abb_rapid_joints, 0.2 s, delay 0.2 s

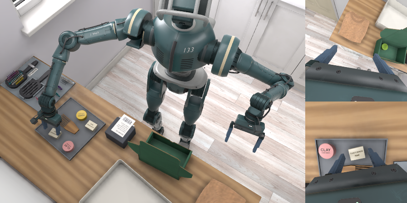R joints 81 59 -113 64 97 -43 7, 546 -495 72, 30 -2 -95, -4 -100 1, 70. L joints -31 57 49 140 67 -88 23, 340 399 281, 55 0 -83, 0 -100 1, 110. Torso joints 496. Base. Camera 902 234 1380, -47 -21 -86, -40 92 0
T_ROB_R: MoveAbsJ [80.6,59.4,-112.7,64.2,96.8,-42.8,7.3], vmax, fine, tool0;
T_ROB_R: g_MoveTo 70.2;
T_ROB_L: MoveAbsJ [-31.3,57.1,49.2,140.3,67.0,-88.5,23.0], vmax, fine, tool0;
T_ROB_L: g_MoveTo 110.0;
Set_torso [496.2];
Set_base [0.0,0.0,0.0];

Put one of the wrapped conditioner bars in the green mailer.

T_ROB_R: MoveAbsJ [74.2,54.8,-113.0,57.4,100.5,-37.5,3.8], vmax, fine, tool0;
T_ROB_R: g_MoveTo 64.7;
T_ROB_L: MoveAbsJ [-31.4,57.0,49.1,140.3,66.8,-88.4,22.9], vmax, fine, tool0;
Set_torso [497.1];
Set_base [-0.1,-0.1,0.0];
